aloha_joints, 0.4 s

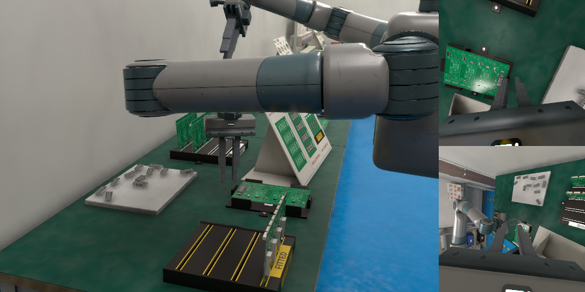R joints 98 52 -78 84 -47 87 30, 616 -235 368, -11 70 -71, 11 -70 -71, 30. L joints 85 13 -96 107 -97 85 40, 502 -32 68, 0 0 -100, 82 58 0, 20. Torso joints 667. Base. Camera 6 987 516, 44 -85 -30, -89 -46 1
[1.487, 0.230, -1.674, 1.874, -1.688, 1.481, 0.696, 0.16, 1.702, 0.913, -1.360, 1.471, -0.818, 1.522, 0.517, 0.23, 0.667, 0.000, 0.000, 0.000]

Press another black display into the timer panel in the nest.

[1.482, 0.317, -1.638, 1.726, -1.674, 1.490, 1.313, 0.16, 1.701, 0.914, -1.361, 1.472, -0.818, 1.521, 0.515, 0.23, 0.668, 0.000, 0.000, 0.000]
